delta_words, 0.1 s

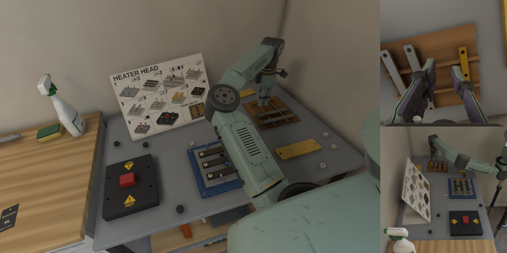R 280 548 707, 0 100 -1, 0 1 100, 26. Base. Camera 1459, -8 69 72, 99 11 0

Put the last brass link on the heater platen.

R right 17 down 7 away 34 tipaway 1 ccw 9 B500500500
